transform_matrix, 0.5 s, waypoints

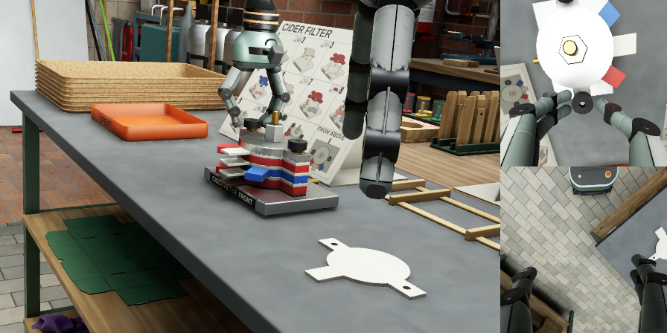R 599 -108 230, 0 0 -100, 0 100 0, 126, tips 0 -75 146, 12 74 147, -12 74 147. L 436 519 114, 0 0 -100, -88 -47 0, 32, tips 0 25 145, 12 -24 146, -12 -25 147. Base. Camera 572 -516 317, -12 96 -27, 99 15 9
right matrix: -1.000 0.000 -0.002 0.599 0.000 1.000 -0.002 -0.108 0.002 -0.002 -1.000 0.230; gripper: 0.126; thumb: 0.000 -0.075 0.146; index: 0.012 0.074 0.147; middle: -0.012 0.074 0.147
left matrix: 0.470 -0.883 -0.004 0.436 -0.883 -0.470 0.000 0.519 -0.002 0.003 -1.000 0.114; gripper: 0.032; thumb: 0.000 0.025 0.145; index: 0.012 -0.024 0.146; middle: -0.012 -0.025 0.147
base: 0.000 0.000 0.000

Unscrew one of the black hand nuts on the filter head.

right matrix: -1.000 0.000 -0.003 0.599 0.000 1.000 -0.001 -0.108 0.003 -0.001 -1.000 0.230
left matrix: -0.600 -0.800 -0.004 0.435 -0.800 0.600 0.001 0.519 0.002 0.004 -1.000 0.115; middle: -0.012 -0.024 0.147
